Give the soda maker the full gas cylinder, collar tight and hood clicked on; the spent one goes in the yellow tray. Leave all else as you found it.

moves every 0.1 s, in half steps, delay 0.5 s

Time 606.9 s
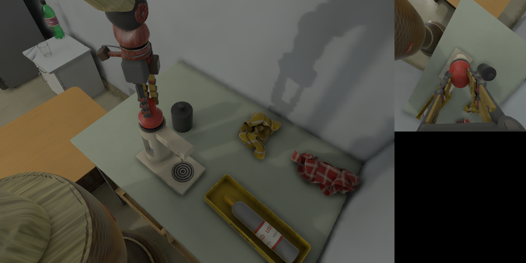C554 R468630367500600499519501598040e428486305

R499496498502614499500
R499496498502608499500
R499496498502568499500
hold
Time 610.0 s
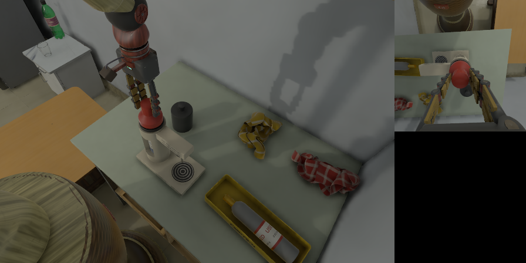C554 R468630367500600500417500555050e428486305

R501498496501392498500
R501496498501434498500
R499496498500478500500
hold
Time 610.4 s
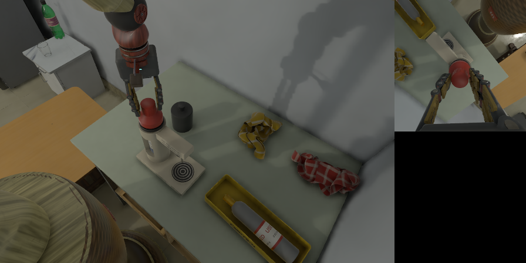C554 R467630367500600500404500471050e428486305

hold
hold
hold
R499496496500500500460
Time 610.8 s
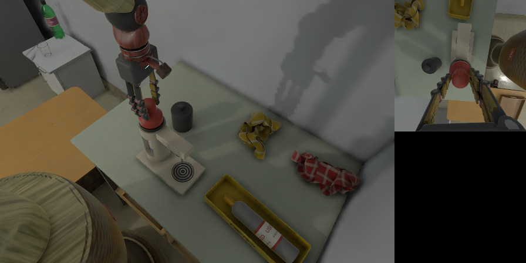C554 R468630367500600500448500414050e428486305

R499496496500500500460
R501498498500500500460
R501498498500502500500
R501498498500514500460
R501496498500532500490
R499496498500566500490
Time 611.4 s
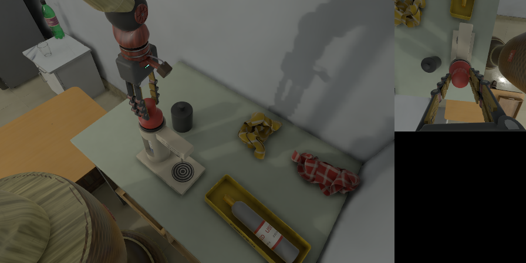C554 R468630367500600500449500414050e428486305

R499498498502598501490
R499498498502612501500
R499498498502616501500
R499498498502616501500
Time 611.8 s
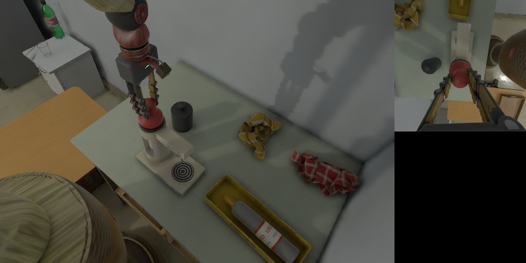C554 R468630368500600500443500418040e428486305

R499498498502616501500
R499498498502616501500
R499498498502614501500
R499498498502614501500
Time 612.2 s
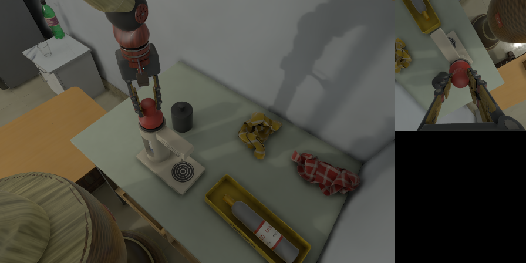C554 R468630367500600499403500478040e428486305

R499498498502616501500
R499498498502616499500e500506500
R499498498502616499500
R499498498502616501500
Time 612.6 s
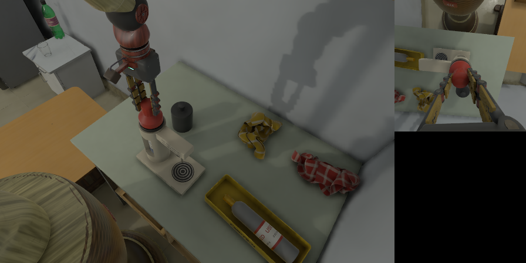C554 R468630367500600499421500561040e428486305

R501498498502616501500
R499498498502616499500
R501498498502616499500
R501498498502614499500
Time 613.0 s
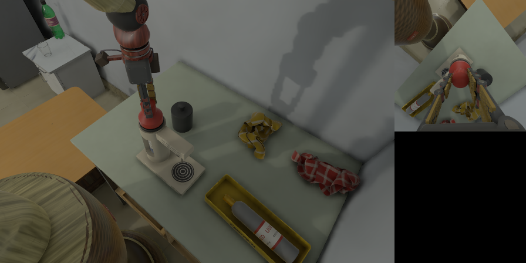C554 R468630367500600499497501600040e428486305

R501498498502614499500
R501498498502616499500
R501496498502608499500
R501496498502566499500
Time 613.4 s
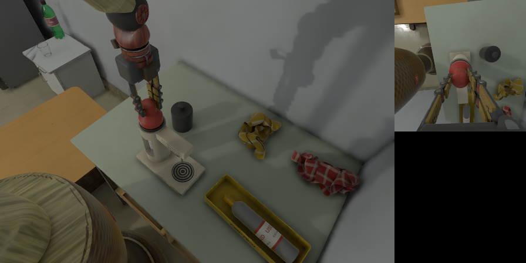C554 R468630367499600499575501566040e428486305

R501496498501522498500
R501496498501504498500
hold
hold
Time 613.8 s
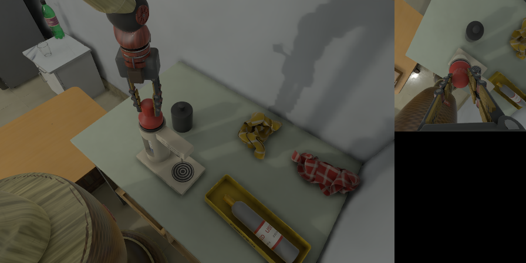C554 R468630367499600499599501485040e428486305

R501496498501500498510
hold
hold
R501496498501498498500
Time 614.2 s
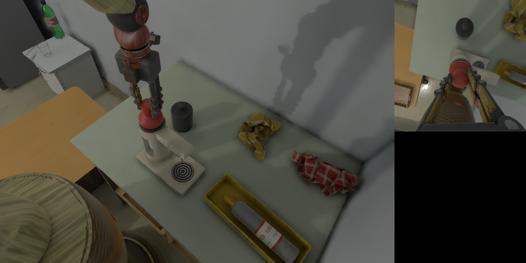C554 R468630367499600500594500466040e428486305

R499498496500490500500
R499498496500474500500
R499498496500440500500
R499498496500406500500
R499496496500390500500
R501496496500386500500
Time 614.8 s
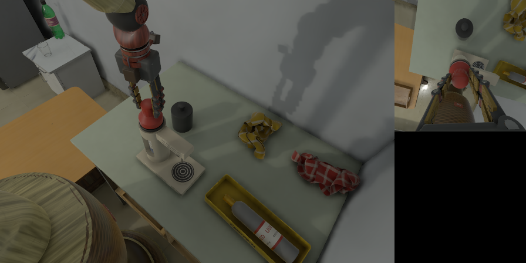C554 R468630368500600500594500466050e428486305

R501496498500386500500
R501498498500388500500
R499496496500388500500
R499496496500388500500
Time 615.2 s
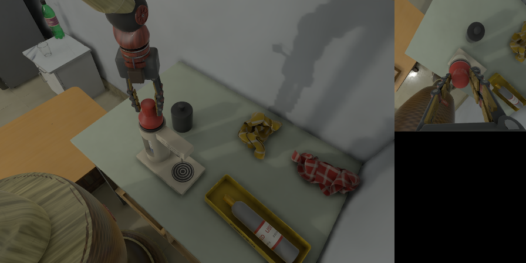C554 R468630367500600500600500510050e428486305

R501496496500388500500
R501498498500386500500
R501498498500386500500
R499498496501388498500
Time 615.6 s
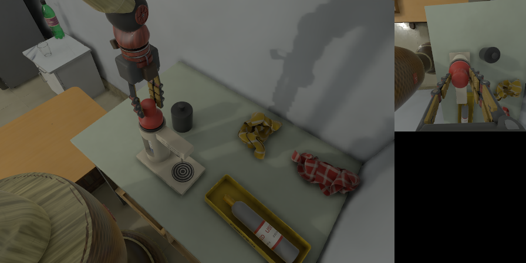C554 R468630368500600500557500582050e428486305

R499496496501388498500
R499496498500386500500
R501496498500386500500
R502498499500388500500
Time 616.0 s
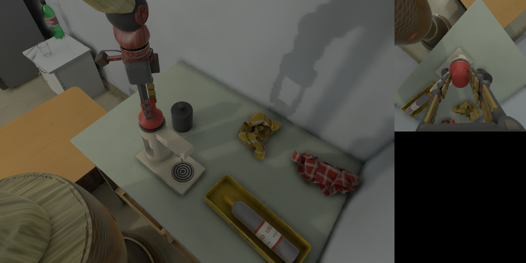C554 R468630367500600500475500597050e428486305

R501498496501388498500
R499496496501388498500
R499496498498388499500
R501496498498386499500
